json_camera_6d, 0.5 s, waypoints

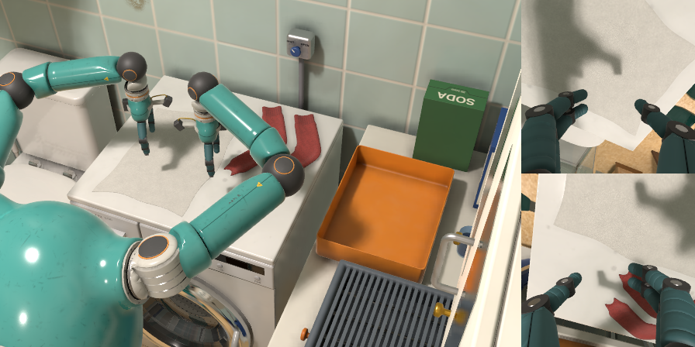R -126 -40 1744, 3 69 72, -2 -72 69, 66, tips 0 -47 146, 12 36 147, -12 36 147. L -303 -97 1801, 3 69 72, 7 72 -69, 67, tips 0 47 146, 12 -37 147, -12 -37 147. Base. Camera 2181, -3 -69 -72
{"right": {"position": [-0.126, -0.040, 1.744], "rotation": [-0.999, 0.035, 0.011, -0.018, -0.721, 0.693], "gripper": 0.066, "thumb": [0.000, -0.047, 0.146], "index": [0.012, 0.036, 0.147], "middle": [-0.012, 0.036, 0.147]}, "left": {"position": [-0.303, -0.097, 1.801], "rotation": [0.997, -0.073, 0.025, 0.070, 0.721, -0.690], "gripper": 0.067, "thumb": [0.000, 0.047, 0.146], "index": [0.012, -0.037, 0.147], "middle": [-0.012, -0.037, 0.147]}, "base": [0.000, 0.000, 0.000]}

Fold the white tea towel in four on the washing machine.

{"right": {"position": [-0.159, -0.061, 1.805], "rotation": [-0.931, -0.244, 0.273, 0.364, -0.683, 0.633], "gripper": 0.049, "thumb": [0.000, -0.035, 0.146], "index": [0.012, 0.033, 0.147], "middle": [-0.012, 0.033, 0.147]}, "left": {"position": [-0.334, -0.116, 1.855], "rotation": [0.928, 0.248, -0.278, -0.371, 0.684, -0.629], "gripper": 0.038, "thumb": [0.000, 0.027, 0.144], "index": [0.012, -0.023, 0.145], "middle": [-0.012, -0.023, 0.145]}, "base": [0.000, 0.000, 0.000]}
